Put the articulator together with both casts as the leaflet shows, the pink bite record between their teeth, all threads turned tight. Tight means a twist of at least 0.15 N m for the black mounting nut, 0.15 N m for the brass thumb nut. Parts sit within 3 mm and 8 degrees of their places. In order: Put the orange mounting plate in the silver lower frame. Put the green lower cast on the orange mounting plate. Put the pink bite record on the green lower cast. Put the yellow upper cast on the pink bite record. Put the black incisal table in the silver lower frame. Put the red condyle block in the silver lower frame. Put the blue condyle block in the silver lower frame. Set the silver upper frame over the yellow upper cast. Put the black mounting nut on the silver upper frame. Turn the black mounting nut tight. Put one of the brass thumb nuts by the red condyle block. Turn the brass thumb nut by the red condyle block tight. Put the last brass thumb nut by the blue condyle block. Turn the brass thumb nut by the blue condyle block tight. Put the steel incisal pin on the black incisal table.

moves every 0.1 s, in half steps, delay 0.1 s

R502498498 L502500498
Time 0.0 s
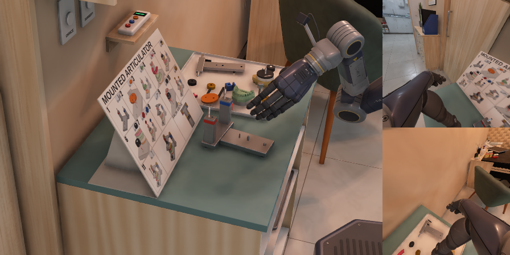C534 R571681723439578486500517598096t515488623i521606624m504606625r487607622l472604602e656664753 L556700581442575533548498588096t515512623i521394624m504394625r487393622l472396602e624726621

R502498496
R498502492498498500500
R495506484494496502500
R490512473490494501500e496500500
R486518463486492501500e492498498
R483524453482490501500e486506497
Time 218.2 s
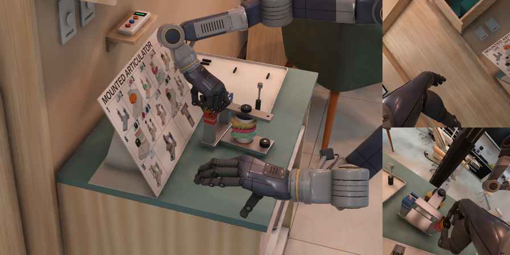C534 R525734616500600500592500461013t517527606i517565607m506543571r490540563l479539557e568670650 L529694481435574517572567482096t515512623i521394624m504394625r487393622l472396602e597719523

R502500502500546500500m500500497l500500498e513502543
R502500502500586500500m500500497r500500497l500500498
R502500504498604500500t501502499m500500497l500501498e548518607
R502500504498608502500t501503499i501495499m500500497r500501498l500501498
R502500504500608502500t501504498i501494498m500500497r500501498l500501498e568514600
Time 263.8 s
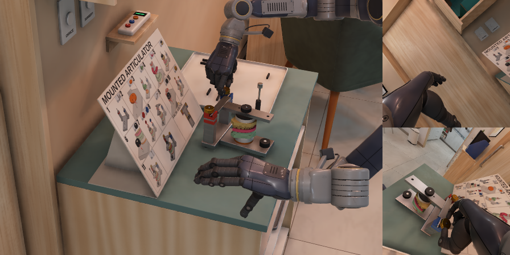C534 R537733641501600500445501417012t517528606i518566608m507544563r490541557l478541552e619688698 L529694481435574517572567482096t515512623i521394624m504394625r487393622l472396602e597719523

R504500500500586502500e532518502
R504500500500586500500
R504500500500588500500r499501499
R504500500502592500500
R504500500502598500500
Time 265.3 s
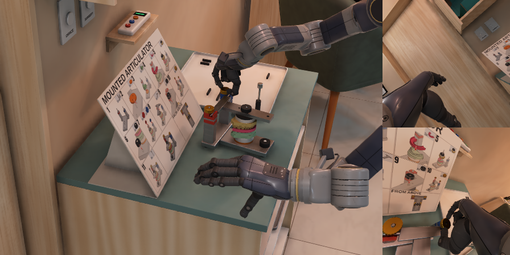C534 R537733642500600500442500582012t517528606i518565608m507545563r490542556l478542551e602705677 L529694481435574516572567482096t515512623i521394624m504394625r487393622l472396602e597719522

R502500500500498500500t500503499i500496498e498492504
R502500500500496500500t500499500i500500501r500499500
R502500500500492500500t500498500i500502500r500499500
R502500500500482500500t500496501i500503500
R500500500500448500500t500496500i500504499
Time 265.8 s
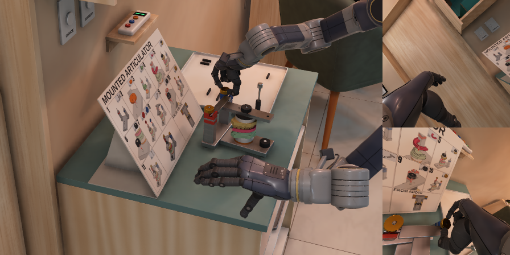C534 R537734642500600500436500577015t517526606i518567608m507545563r490542556l478542551e603704679 L529694481435574517572567482096t515512623i521394624m504394625r487393622l472396602e597719523

R500498500500416500500t499497500i499505500m500499503r500499502l500499502e564482560
R502498502500400502500i499503500m500499506r500499504l500499503
R502498502498396502500l501497504e576466561
R502498500498398500500m500500506r500499506l501499505
R500498500500402500500m500500506
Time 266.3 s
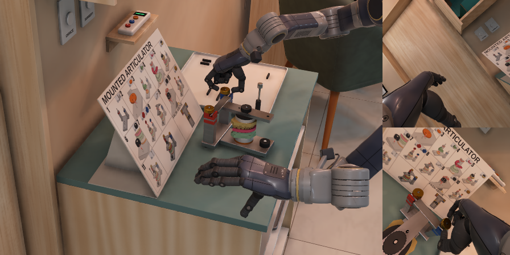C534 R537734642501600501400501500020t516523606i517572608m507544569r490541561l479539555e621697694 L530694481435574517572567482096t515512623i521394624m504394625r487393622l472396602e597719522

R498498500498406502500r500500504l500500503
R500496500498410502500r500500502
R500496500498412502500r500500502l500500502
R500496500498412500500
R500498500498410500500m499500501
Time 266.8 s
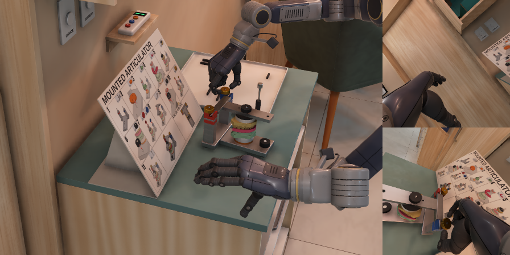C534 R537734642501600501434501425020t516523606i517572608m507544574r490540565l478539559e620688698 L529694481435574516572567482096t515512623i521394624m504394625r487393622l472396602e597719522

R500498498498404500500e435488480
R500498496500398500500
R500498496500396502500
R502498498500396500500e409472454
R504498498500398500500
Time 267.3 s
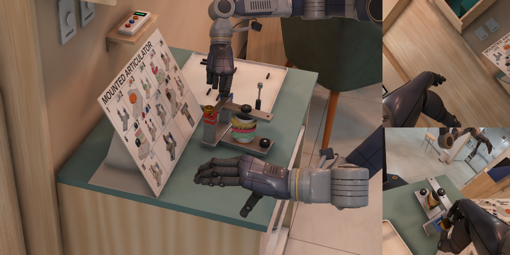C534 R537734641500600500522500402020t516523606i517572608m506544574r490540566l478539559e599683690 L529694481435574516572567482096t515512623i521394624m504394625r487393622l472396602e597719523

R504498498500398500500e415462443
R502500498500396500500
R502498498502410500500
R502498500502448500500
R502498502
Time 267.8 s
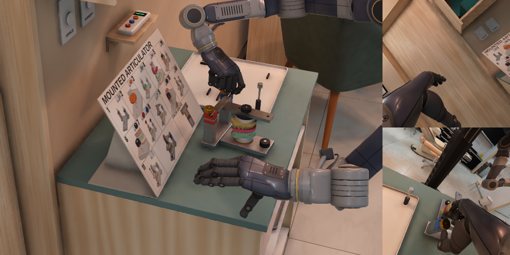C534 R537733641500600500586500448020t516523606i517572608m506544574r490540566l478539559e583676677 L529694481435574516572567482096t515512623i521394624m504394625r487393622l472396602e597719523

R504500502
hold
Rt501505500i501494500
hold
R502500500500502500500i501494500
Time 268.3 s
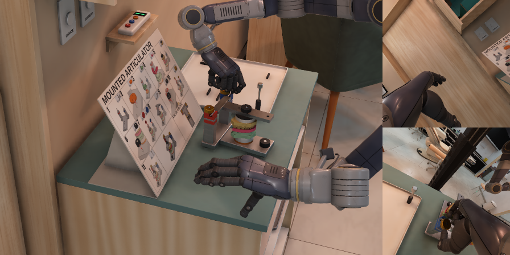C534 R537733641500600500586500449015t517526607i518567608m506544574r490540566l478539559e582676676 L529694481435574516572567482096t515512623i521394624m504394625r487393622l472396602e597719523

Ri500494500
R504500500500502500500t500499499i500498498
Rt500502498i501495497m501500497r500500498l501500498
R502500500500502500500t500506497i501493496r500500497
Rm500500497l501500497
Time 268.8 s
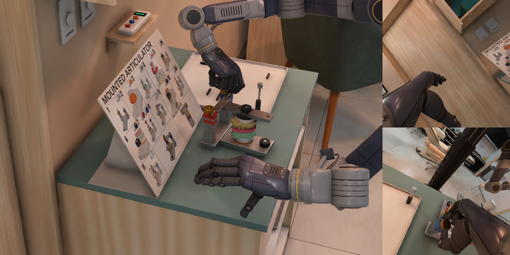C534 R537734641500600500585500447013t517527606i518565607m506544572r490540564l479539558e583677677 L529694481435574516572567482096t515512623i521394624m504394625r487393622l472396602e597719522

R502498500500502502500t501507498i501492497m500500497r500500497
R502498500500502502500t501504499i501494498m500500497r500500497l501500498
R502500500500516500500t501502499i501496499m500500497l500500498e504498506
R502500500500554500500t500502499m500500497r500500497l500500498
R502500500500588500500i501495498m500500497l500500498e555524551
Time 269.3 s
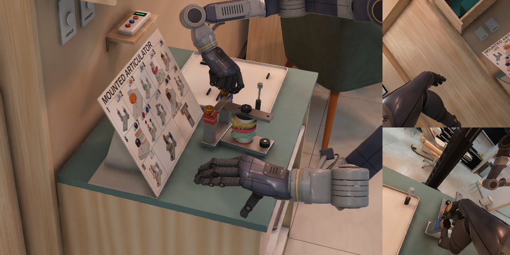C534 R537733641500600501574501432012t518527606i518565608m506544568r490540560l479540555e586677680 L529694481435574517572567482096t515512623i521394624m504394625r487393622l472396602e597719523

R502500502500602500500t500503498i501494498m500500497r500501498l500501498
R502500502500604500500t500504498i501493497m500500497r500501498e583534555
R502500502498604500500t501505498i501492497m500501498l500501498
R502500502500604502500t501506498m500501498r500501498e590528542
R502500502500604502500t501506497i501491496l500501499
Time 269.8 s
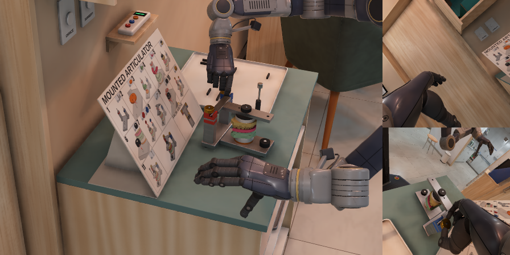C534 R537734641500600501486501401013t517527606i518565608m506544564r490541557l478541552e608686694 L529694481435574516572567482096t515512623i521394624m504394625r487393622l472396602e597719522

R502500502500602502500r500501499l500501499e576510529
R502500502500596502500r499501499
R502500502500590502500r499502499e546514509
R504500502500586500500
R504500502500584500500
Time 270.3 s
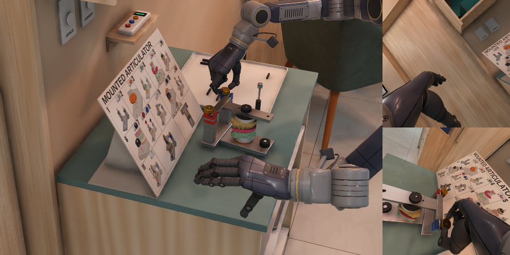C534 R537734641500600500415500448013t518528606i517566608m506545563r490543556l478542551e623689699 L529694481435574517572567482096t515512623i521394624m504394625r487393622l472396602e597719522

R504500500500586500500
R504500500500592500500
R504500500500598500500
R504500500502602500500
R504500500502604500500e420534437
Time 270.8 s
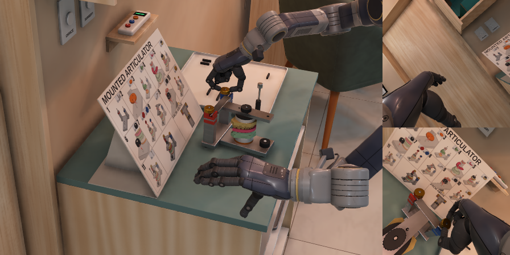C534 R537734642500600499405500532013t518528606i517566608m506545563r490543556l478542551e615700690 L529694481435574516572567482096t515512623i521394624m504394625r487393622l472396602e597719522

R504500500502604500500
R504500500502592500500e424518433
R504500500502554498500
Rt499505498
Rt499503499i501493498
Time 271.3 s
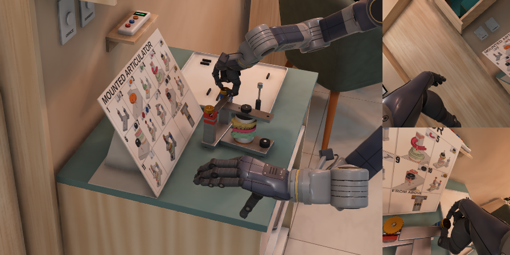C534 R537734642500600500442500582013t518528606i517566608m506545563r490543556l478542551e601704678 L529694481435574517572567482096t515512623i521394624m504394625r487393622l472396602e597719523

Rt499501499i501495498
Ri501496499
R504500500500498500500t500501500i500499500
R502500500500494500500t500499500i500501500
R502500500500490500500t500497500i500503500
R502500500500476500500t499496500i499504500
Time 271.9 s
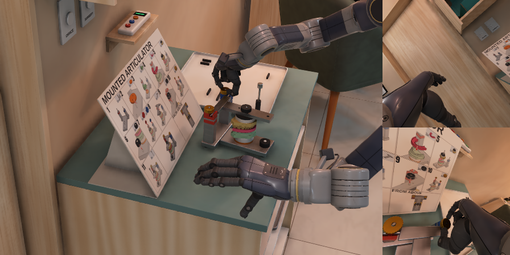C534 R537734642500600500440500580014t518527606i517567608m506545563r490543556l478542551e602704678 L529694481435574516572567482096t515512623i521394624m504394625r487393622l472396602e597719522

R500500502500442500500t499495500i499504500e543488543
R500500502500412500500t499497500i499503499m500499503r500499502l500499501
R502498502500398500500m500500506r501496503l501497503e580470565
R502498500498396500500m500500506r500499505l500499504
R500498500498398500500m500500506r500499503l501499503e559454550
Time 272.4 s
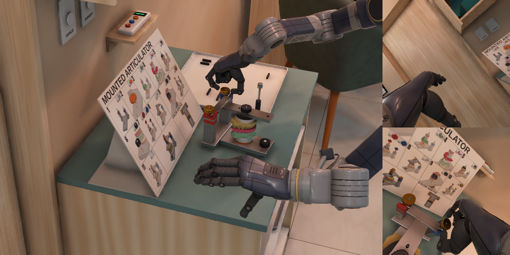C534 R537734642501600501403501524021t517522606i517571608m506544567r490541558l478540553e618698692 L529694481435574517572567482096t515512623i521394624m504394625r487393622l472396602e597719523

R500498498498402502500m500499505r500501505l500501504
R500498500498408502500m500499504r500499505l501499505
R500496500498412502500m500500503r500499505
R500494500498414502500r500500502
R498496498498414500500r500500501
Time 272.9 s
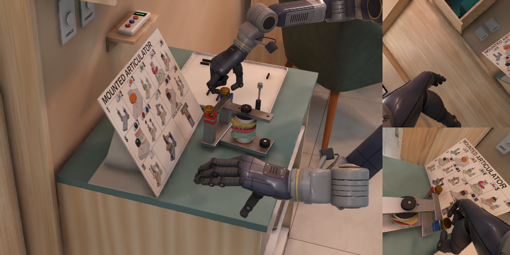C534 R537734642500600501419501441021t517522606i517571608m506543574r490540565l479539559e622687699 L529694481435574517572567482096t515512623i521394624m504394625r487393622l472396602e597719523

R500498498498410500500
R500498498498404500500
R502498498500400500500e420484471
R502498496500396500500
R500498498500396502500e407470454
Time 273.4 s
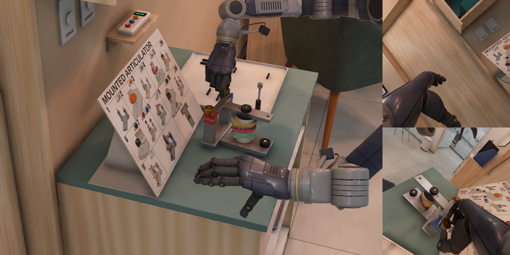C534 R537734642500600501495501400021t517522606i517571608m506544574r490540566l479539559e604684692 L529694481435574516572567482096t515512623i521394624m504394625r487393622l472396602e597719523

R502498498500398500500
R502498498502398500500
R504498498502396500500e420466433
R504500498502412500500
R502498500500452500500
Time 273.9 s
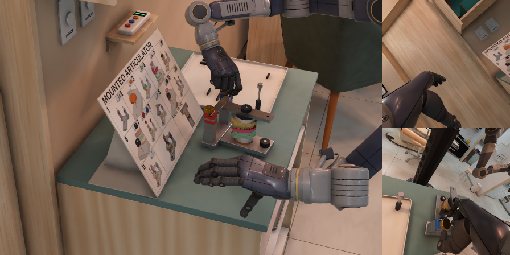C534 R537734641500600500579500438021t517522606i517571608m506544574r490540566l479539559e583676678 L529694481435574516572567482096t515512623i521394624m504394625r487393622l472396602e597719523

hold
hold
hold
R502502498502502500500t500505500i500495500
hold
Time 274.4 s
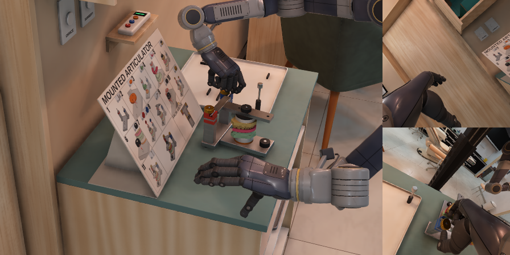C534 R537734641500600500586500449021t517522606i517571608m506544574r490540566l479539559e582676677 L529694481435574516572567482096t515512623i521394624m504394625r487393622l472396602e597719523

hold
R504498500500502500500i501495500
Rt500497500i501495500
R502498500500502500500t500498499i500499499
Rt500503498i500498498m500500498r500500499l500500499
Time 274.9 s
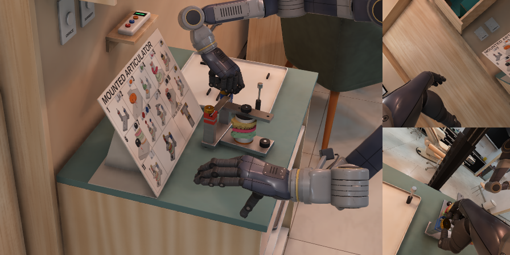C534 R537734641500600500585500448015t517524607i518565608m506544574r490540566l479539559e582676677 L529694481435574516572567482096t515512623i521394624m504394625r487393622l472396602e597719523

R502500502500502502500t501507498i501495497m500500497r500500497l500500497
Ri501493497m500500497l501500497
R502498500500510500500t501505499i501493498m500500497r500500497
R502500500500546500500t501506498i501492497m500500497r500500497l501501497e522506525
R502500502500582500500t501505499i501494498m500500497
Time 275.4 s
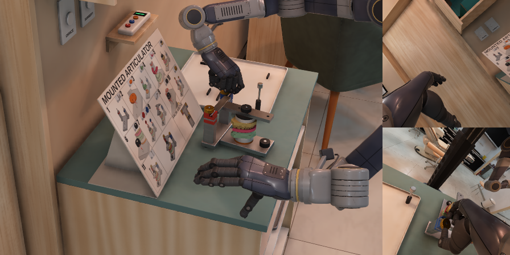C534 R537734641500600501581501441012t517527606i518565607m506544570r490540562l479539556e585676680 L529694481435574517572567482096t515512623i521394624m504394625r487393622l472396602e597719523

R502500504500600500500t500504498m500500497r500500497
R504502504498606500500m500500497r500501497l500500498e583534559
R504502502498606500500t501505498i501493497m500500497l500500498
R504502502500604500500t501506498i501492497m500500497r500501497
R504502502500604502500m500500497l500501498e588522537
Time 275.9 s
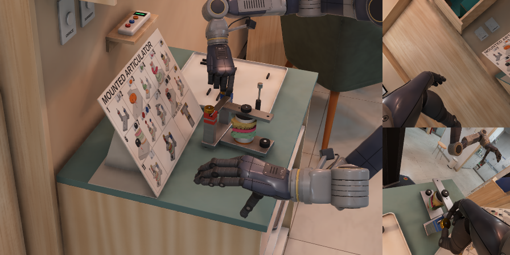C534 R536734641500600501500501400012t516528606i517565608m506544566r490541558l479540553e607685694 L529694481435574517572567482096t515512623i521394624m504394625r487393622l472396602e597719522

R504500502500604502500m500501498r500501498
R504500502498598502500
R504502500498592502500e551512511
R504502500500586500500r499502499l500501500
R504502500500584500500
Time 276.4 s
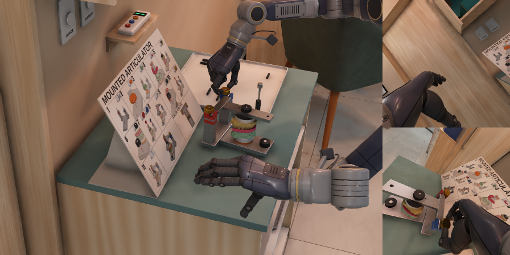C534 R537734642500600501421500439012t516528606i517566608m506545563r490542556l478541551e623687699 L529694481435574516572567482096t515512623i521394624m504394625r487393622l472396602e597719522

R504502500500586500500
R504502500500592500500
R504502498500596502500
R502500498502602502500
R502500500502604500500e420540439
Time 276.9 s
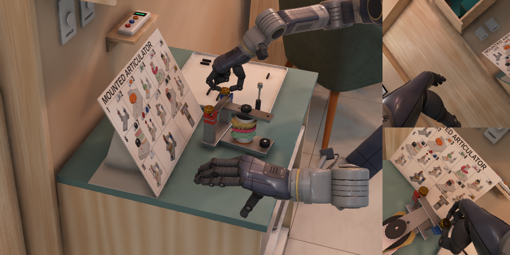C534 R537734642500600500402500519012t516528606i517566608m506545563r490543556l478542551e616698691 L529694481435574516572567482096t515512623i521394624m504394625r487393622l472396602e597719523

R502500500500606500500
R502500500502598500500e420522429
R502500498502562500500
hold
hold
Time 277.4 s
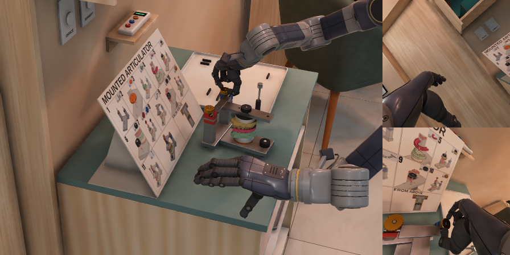C534 R537733642499600500442500581012t516528607i517565608m506545563r490543556l478542551e601703678 L529694481435574516572567482096t515512623i521394624m504394625r487393622l472396602e597719523

hold
R502500500t501504498i501495498
R502502500500496500500t500501499i500498499
R502502500500492500500t500499500i500501500
R500502500500482500500t500497500i500502500
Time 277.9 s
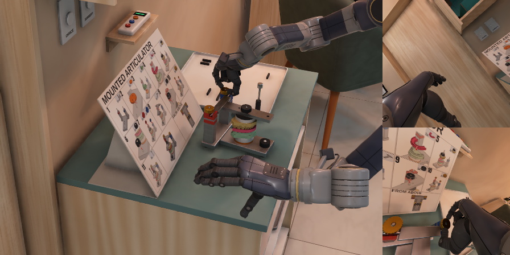C534 R537734642499600500440500580013t516528606i517566608m506545563r490543556l478542551e602703679 L529694481435574516572567482096t515512623i521394624m504394625r487393622l472396602e597719523

R500502500500448500500t499496501i499503500e536486538
R500500502500412500500t499495501i499504500
R502498502500396500500t500496500i500504500m500499505r500498504l501498503e580468567
R502496500500394500500t501499500i500503500m500498507l500499503
R502496500500398500500t501500499m500498508r500498507l501498506
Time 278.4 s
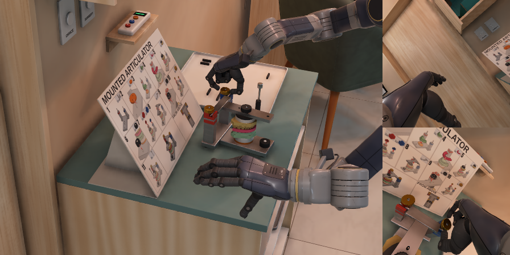C534 R537734642501600501404501526021t516522607i517571608m506544566r490542558l478541552e617696693 L529694481435574517572567482096t515512623i521394624m504394625r487393622l472396602e597719523

R502498500498404500500m500500506r500500504l500500504e542450541
R500498500498410502500m500501504r500500502l500500503
R500498500498414502500r500500502l500500502
R500498500498414502500r500500502
R498496500498414502500m500500501
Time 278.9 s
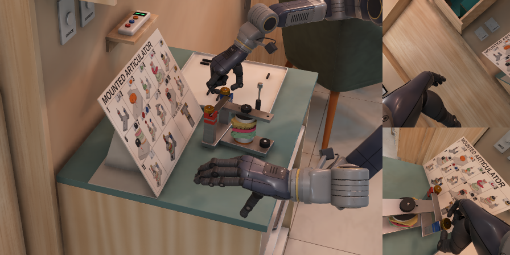C534 R537734642501600501417501444021t517522606i517572608m506544574r490541563l478540558e622685700 L529694481435574516572567482096t515512623i521394624m504394625r487393622l472396602e597719523

R500496498498414500500r500500502l501500501
R500498498500408500500
R502498498500400500500r500499501e422488471
R502498496500396500500r500499501l500499501
R502498496500394500500
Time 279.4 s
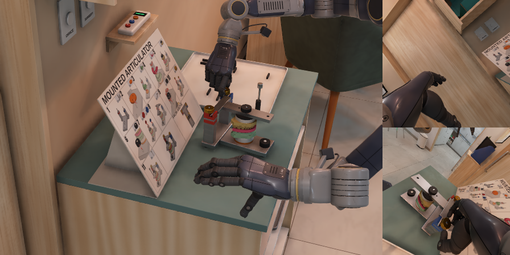C534 R537734642500600501490501401021t517522606i517572608m506544574r490541566l479540559e605683693 L529694481435574516572567482096t515512623i521394624m504394625r487393622l472396602e597719523

R502500498500392500500e403468444
R502500498500394500500
R502498498502394500500e420464433
R504498500502394500500
R504498500502426500500
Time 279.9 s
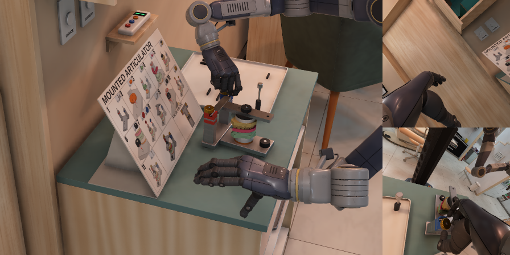C534 R537734641500600500578500438021t517522606i517572608m506544574r490540566l478539560e583675677 L529694481435574516572567482096t515512623i521394624m504394625r487393622l472396602e597719523

R502500500502468500500
hold
R502500502502500500500
Rt500501500i500498499
R504498500t501505500i501495500
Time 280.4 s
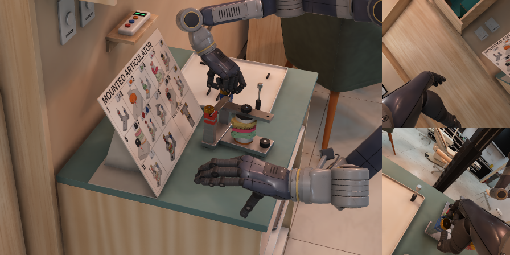C534 R537734641500600500591500458020t517522606i517572608m506544574r490540566l478539560e581675675 L529694481435574516572567482096t515512623i521394624m504394625r487393622l472396602e597719523

hold
R504500502500502500500i500495500
R502500502t500502500i500495500
R502500500500502500500t499497500i500495500
R502498500500502500500t500499500i501498499m500500499l500500499
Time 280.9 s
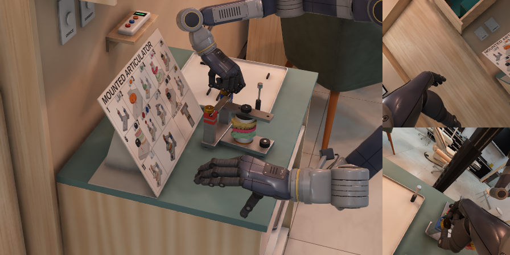C534 R537734641500600500590500457013t517527606i517566608m506544574r490540566l478539560e581675675 L529694481435574516572567482096t515512623i521394624m504394625r487393622l472396602e597719522

R502500500500502500500t500503498i501496497m500500497r500500497l501501498
R500500500500502500500t500507498i501493496l501500497
R500500500500502500500m500500497r500500497l501501497
R502498500500504500500t500507498i501491497m500500497r500500497
R502498500500534502500t501506498m500500497r500500497l501500498e513502519
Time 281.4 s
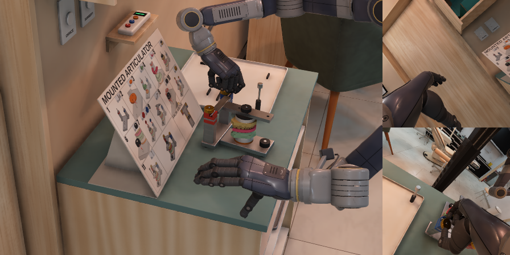C534 R537734641500600500590500455012t517527606i517565607m506544571r490540563l479539557e581675675 L529694481435574516572567482096t515512623i521394624m504394625r487393622l472396602e597719523

R502500500500576502500m500500497r500500497l500500498
R502500500500600500500m500500497r500500497l500500498e564526560
R502500502500606500500
R500500502500608500500m500500497r500501497l500501498
R500500502500608502500e593530554
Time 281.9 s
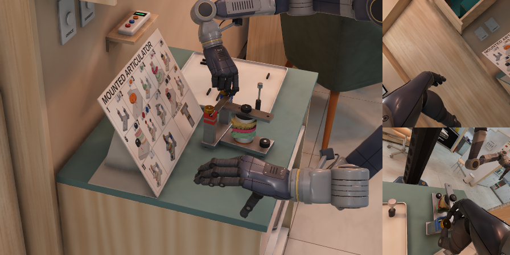C534 R537734641500600501533501406012t517527607i517565608m506544566r490540559l479540554e599682690 L529694481435574517572567482096t515512623i521394624m504394625r487393622l472396602e597719523

R502500504498608502500
R502500504498608502500t500506497m500501498r500501499l500501498e588514537
R502500502500602500500
R502500502500592502500
R502500502500586502500r500501499e542512509
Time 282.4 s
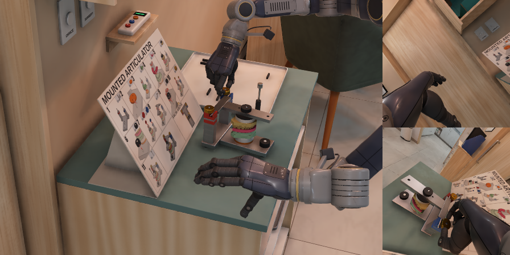C534 R537734641501600501440501420012t518528607i517565608m506545563r490541557l478541551e620684699 L529694481435574516572567482096t515512623i521394624m504394625r487393622l472396602e597719522

R504502502500584500500
R504502502500584500500
R504502502500586500500
R504500502500592500500
R504500502500598500500
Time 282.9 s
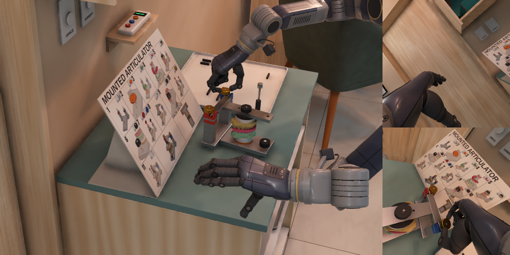C534 R537734642500600500401500487012t518528606i517565608m506545563r490542556l478542551e621692696 L529694481435574517572567482096t515512623i521394624m504394625r487393622l472396602e597719523

R504500502502604500500e431544448
R504500500502608500500
R502500500502608502500e412528429
R504500500500588502500
R504500500500546500500
